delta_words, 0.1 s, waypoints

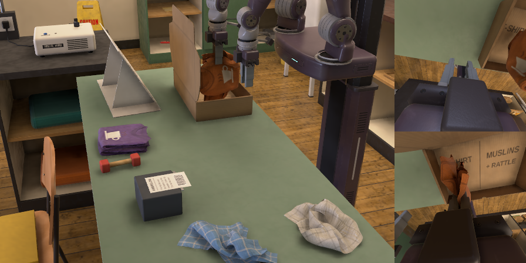R 73 611 1747, 1 100 1, -27 -1 96, 8. L 168 626 1567, 2 100 0, -27 1 96, 29. Base. Camera 815, 0 47 89, 100 1 0

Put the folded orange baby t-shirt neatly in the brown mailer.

R right 1 down 6 near 1 tipaway 0 close 3 L away 1 tipaway 0 B500499500
